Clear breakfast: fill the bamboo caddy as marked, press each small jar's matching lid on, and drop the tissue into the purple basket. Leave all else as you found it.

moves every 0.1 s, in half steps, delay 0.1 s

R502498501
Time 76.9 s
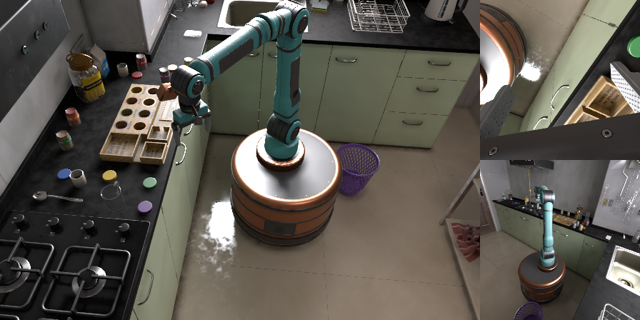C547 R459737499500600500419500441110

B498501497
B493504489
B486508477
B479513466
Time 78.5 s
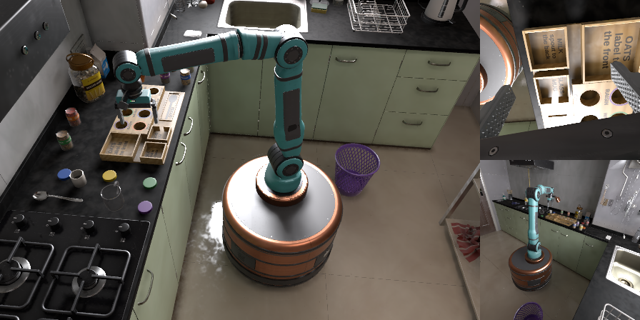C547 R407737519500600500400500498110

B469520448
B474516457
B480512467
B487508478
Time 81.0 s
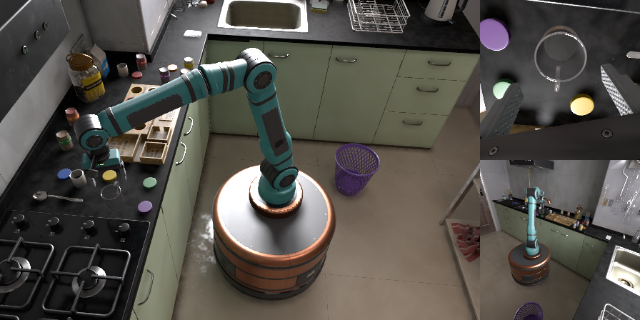C547 R390757461500600501403500475090

hold
R502498501
hold
hold
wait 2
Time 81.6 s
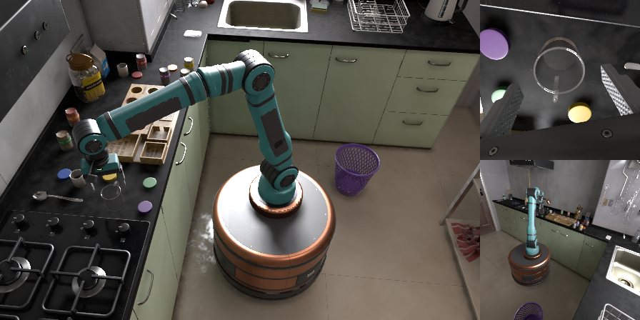C547 R390758458500600500403500474090

R505496503
R504494505
hold
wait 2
R502518501
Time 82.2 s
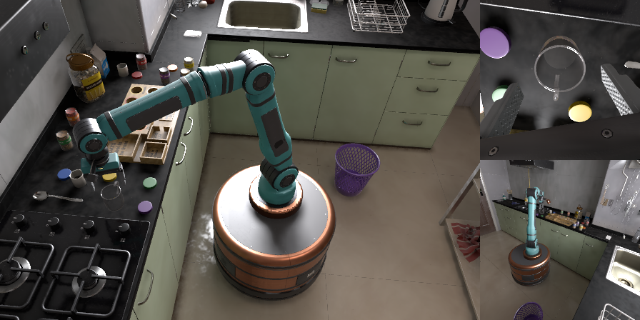C547 R390757459500600500403500474090

R502538501
R502562501
R502570501
R502564501
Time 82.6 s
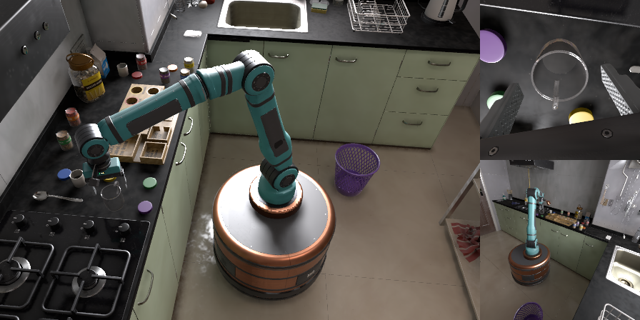C547 R390764459500600500403500474090

R502548501
R503526502
R503510502499500502500
hold
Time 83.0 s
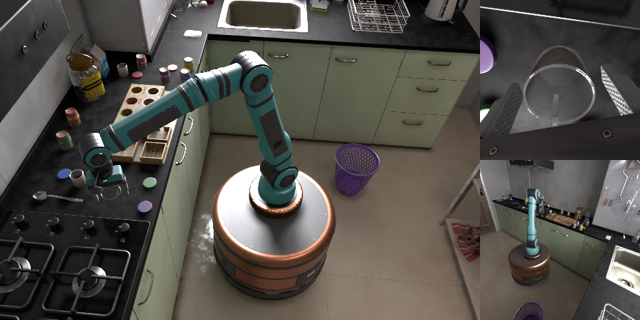C547 R390772459500600500403500474090

R502498501499500502472
hold
hold
hold
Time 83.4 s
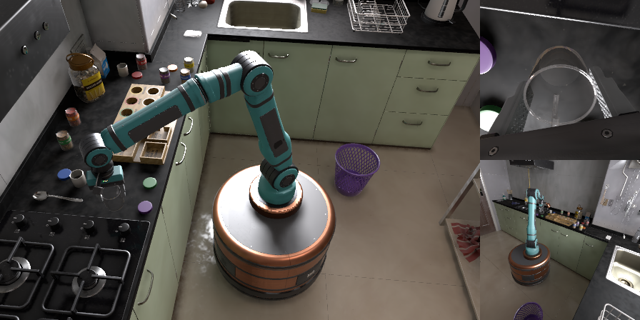C547 R390772459499600500403499474066

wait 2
R502470501
R504442505
R514412530
R523402563
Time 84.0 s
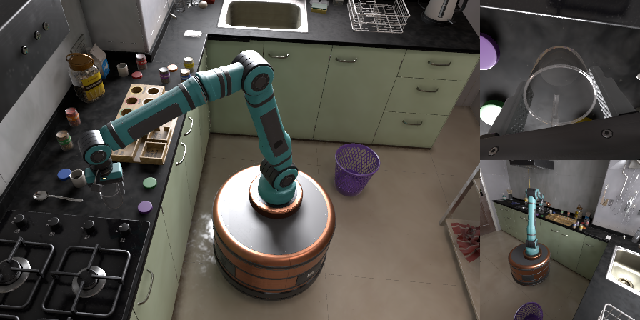C547 R390767459499600500403499474066

R536416602
R546442631
R552468647
R554484655501500498500
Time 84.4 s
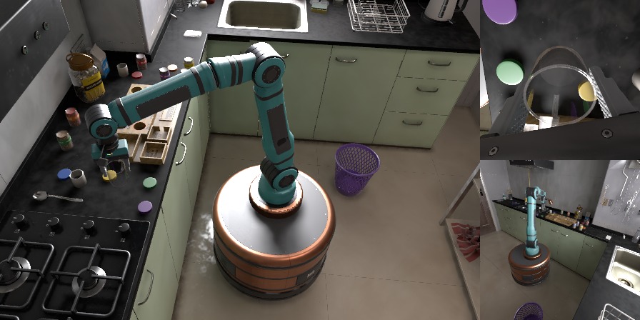C547 R396755479499600499403499474066

R554492658
R554496658
R556498656
R556498656
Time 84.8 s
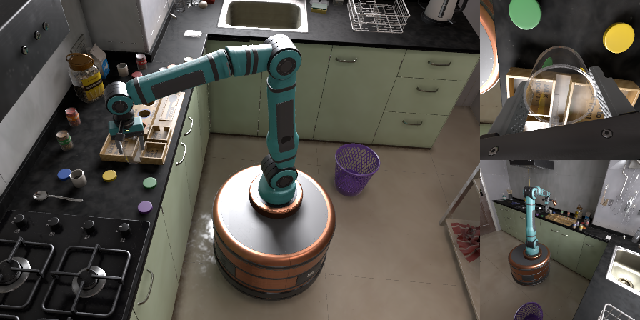C547 R404754502500600499403500474066

R556500656
R556502656
R553510649
R547518636
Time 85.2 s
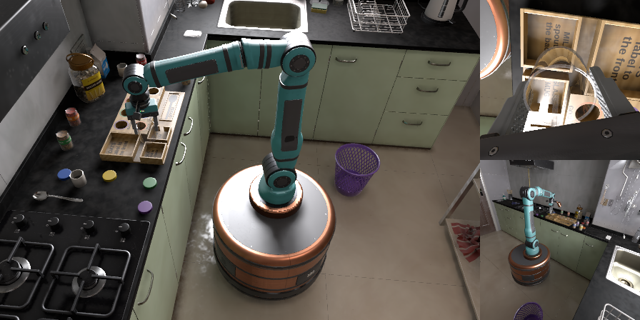C547 R413754528500600499403499474066

R536530598
R521536559
R510528525
hold
